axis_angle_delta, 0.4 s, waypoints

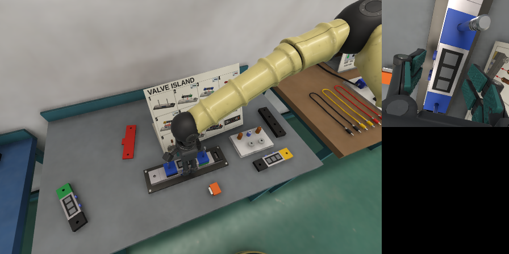R 682 -250 918, 0 1 -100, 78 -63 0, 73. Base. Camera 527 -21 1544, 30 -49 -82, -85 -53 2

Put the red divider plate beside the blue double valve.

position: 6.2 5.9 2.5; rotation: 0.00 0.00 -1.00 26.6; gripper: 8.7
base: 0.0 0.0 0.0
